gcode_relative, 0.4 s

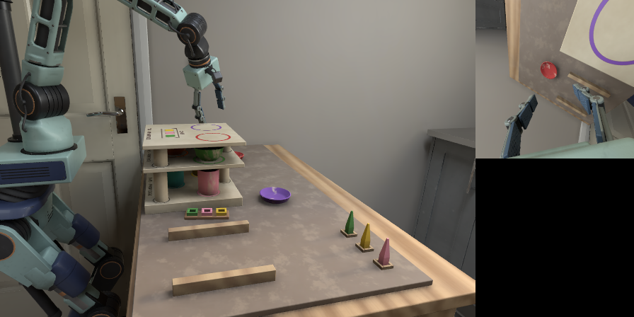R 527 -25 201, 28 42 -86, -74 -48 -47, 88. Base. Camera 317 -1043 366, 27 91 -30, 96 -28 2

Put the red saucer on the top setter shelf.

G91 G1 X51.1 Y33.9 Z-69.4 A-13.2 B9.0 C-0.3 S95.1
